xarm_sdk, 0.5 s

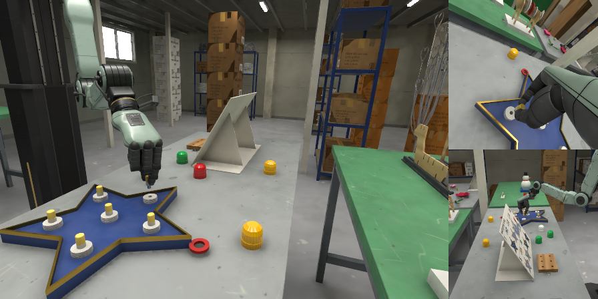R 512 -384 89, 0 0 -100, 75 -66 0, 2, tips 19 41 148, 22 69 150, 8 54 76, -13 51 67. Base. Camera 778 -913 330, -14 95 -28, 99 15 3
arm.set_servo_cartesian([512.1, -384.1, 89.0, 180.0, 0.2, 48.5])
arm.set_gripper_position(14)
arm.move_thumb(19.4, 40.8, 148.3)
arm.move_index(21.6, 69.1, 149.8)
arm.move_middle(8.4, 54.4, 76.2)
arm.move_ring(-13.5, 51.2, 67.1)
base.move(0.0, 0.0, 0.0)

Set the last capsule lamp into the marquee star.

arm.set_servo_cartesian([513.3, -384.8, 63.7, 180.0, 0.2, 48.5])
arm.set_gripper_position(0)
arm.move_thumb(20.3, 49.9, 145.3)
arm.move_index(23.1, 59.8, 146.8)
arm.move_middle(8.3, 53.6, 76.5)
arm.move_ring(-13.5, 51.3, 67.0)
